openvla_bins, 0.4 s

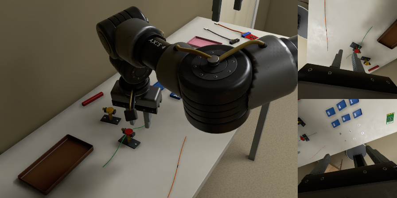R 230 -258 942, 0 81 59, 67 -44 60, 110. L -22 57 827, 7 65 75, -95 -18 24, 30. Camera 661, 0 -81 -59

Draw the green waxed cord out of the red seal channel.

128 128 128 128 128 128 255 96 137 152 97 152 163 69
